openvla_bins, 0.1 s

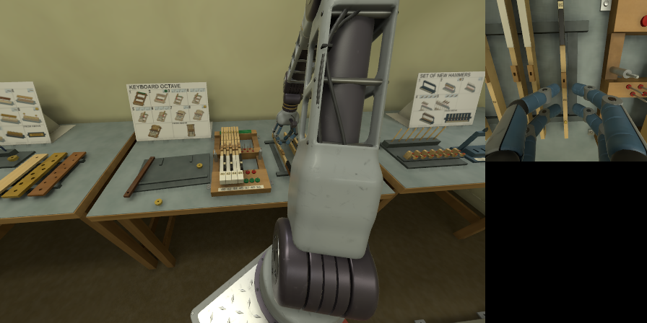R 191 -103 762, 0 74 67, -99 7 -8, 17, tips 19 -17 147, 18 16 147, -18 17 147, -18 -17 147. Base. Head -35 43. Camera 542, 0 -74 -68

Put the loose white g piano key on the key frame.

144 125 135 128 128 128 34 128 128 128 128 128 128 128 128 128 128 128 128 128 128 128 128 128
